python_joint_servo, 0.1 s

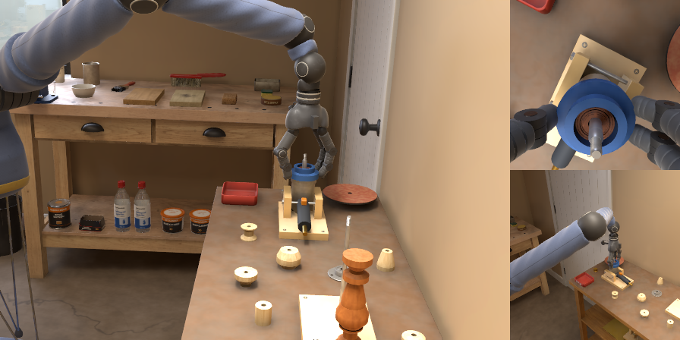R joints 4 120 -24 91 -69 29 121, 488 -891 996, 1 0 -100, 86 -51 1, 66, tips 0 -45 176, 15 43 178, -15 43 178. Torso joints 580. Base. Camera -795 -1697 1504, 76 57 -32, 61 -79 4
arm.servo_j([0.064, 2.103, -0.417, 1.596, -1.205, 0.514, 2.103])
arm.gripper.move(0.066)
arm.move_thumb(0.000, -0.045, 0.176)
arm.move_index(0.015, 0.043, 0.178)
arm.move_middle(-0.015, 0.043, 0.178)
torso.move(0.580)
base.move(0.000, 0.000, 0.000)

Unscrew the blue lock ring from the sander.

arm.servo_j([0.025, 2.158, -0.458, 1.609, -1.112, 0.560, 1.684])
arm.gripper.move(0.051)
arm.move_thumb(0.000, -0.016, 0.169)
arm.move_index(0.015, 0.021, 0.173)
arm.move_middle(-0.015, 0.021, 0.173)
torso.move(0.579)
